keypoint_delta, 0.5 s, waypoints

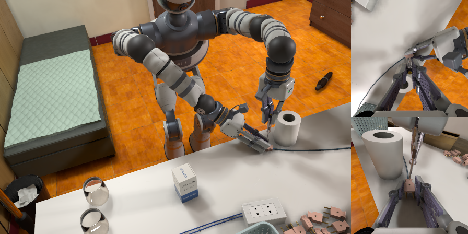R 211 739 673, 79 52 -33, -33 -10 -94, 25. L 226 622 668, 0 100 0, -70 -1 72, 10. Camera 766, -7 66 75, 99 11 0

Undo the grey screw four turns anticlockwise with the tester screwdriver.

R501501500491499478507505525 L501511498507499492492499507
